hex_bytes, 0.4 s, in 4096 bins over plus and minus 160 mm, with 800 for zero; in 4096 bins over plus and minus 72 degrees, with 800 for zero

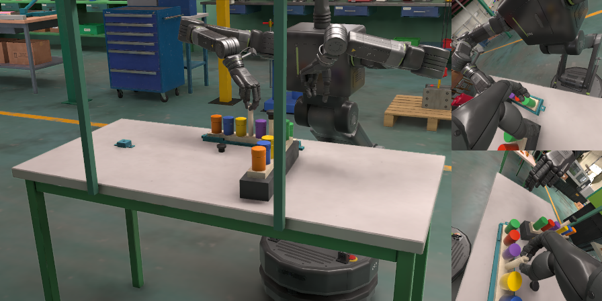R 72 492 1836, 0 100 0, 61 0 -79, 10, tips 14 33 124, 24 59 126, 6 57 125, -10 40 59, -21 40 53. L 290 430 1710, 0 100 0, 41 0 -91, 60, tips 15 -9 125, 24 -84 125, 6 -84 125, -10 -40 66, -22 -39 59. Base. Camera 632, -1 34 94, 100 3 0

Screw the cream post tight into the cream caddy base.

8007F88078087FBB84FFF80080080080080080080080080080180A7F37FC80D7ED8018018008008008005ED800800800800800800800800800800800800800800800800800800
